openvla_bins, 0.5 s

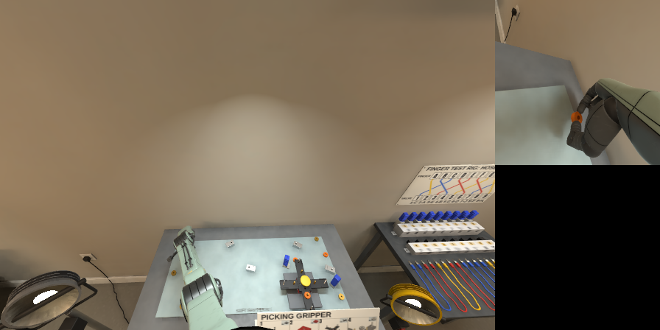R -325 453 1038, 21 68 70, -59 -48 65, 9, tips 23 36 129, 24 75 131, 8 54 77, -13 50 69. Base. Camera 1023, 0 -80 -60

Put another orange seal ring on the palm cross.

128 121 122 128 128 128 14 128 128 128 128 128 128 128 127 131 128 127 131 128 128 128
